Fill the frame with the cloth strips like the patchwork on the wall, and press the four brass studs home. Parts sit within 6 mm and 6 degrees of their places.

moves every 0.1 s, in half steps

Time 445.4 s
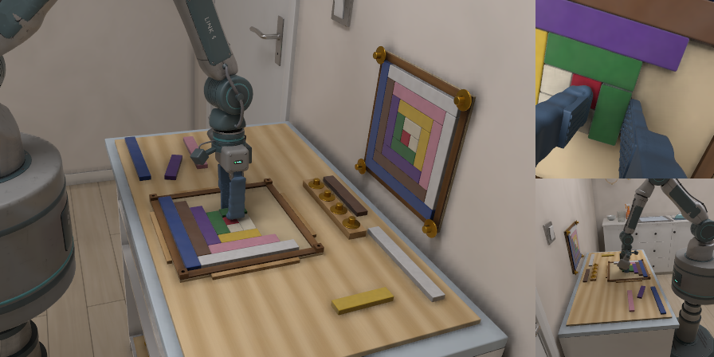C529 R492652494504599489463512592034e447503489

R499498498
R497496502
R495494508
R497490507
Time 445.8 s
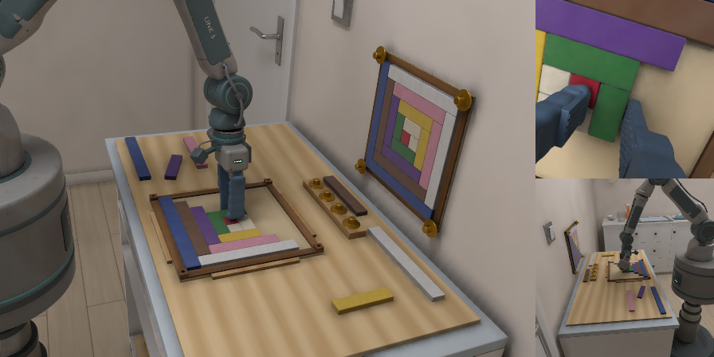C529 R492652494504599489463512592034e447503489

R497484502
R499472498
R502460496
R515460486
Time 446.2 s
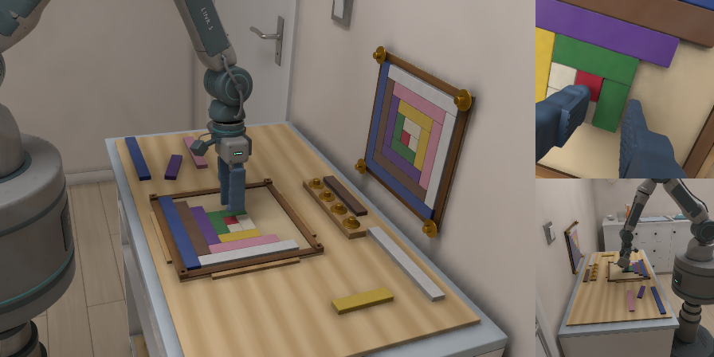C529 R492647494504599489463512592034e443500488

R528472470
R554486447503500501500
R574494427504500502500
R587498413504500502500
